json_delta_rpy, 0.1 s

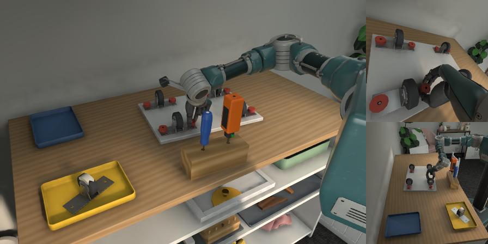R 551 -211 37, 10 3 -99, 27 -96 0, 22, tips 14 29 123, 24 65 125, 6 67 124, -10 41 57, -22 40 52. Base. Camera 128 501 557, 46 -71 -54, -83 -55 3

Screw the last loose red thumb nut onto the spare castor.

{"arm": {"rotation": {"roll": -0.2, "pitch": 0.0, "yaw": -1.6}, "thumb": {"thumb_x": -0.3, "thumb_y": -3.6, "thumb_z": 1.1}, "index": {"index_x": 0.3, "index_y": 2.0, "index_z": 0.5}, "middle": {"middle_x": 0.0, "middle_y": 2.2, "middle_z": 0.6}, "ring": {"ring_x": 0.1, "ring_y": -1.4, "ring_z": 1.4}}}
